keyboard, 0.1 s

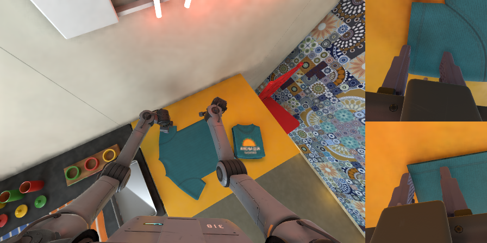R 193 866 312, 0 100 0, 45 0 -89, 38. L -103 865 241, 0 100 0, -9 0 -100, 42. Base. Camera 1697, 0 95 31, 100 0 0

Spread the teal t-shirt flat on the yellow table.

R> f2 L> f2
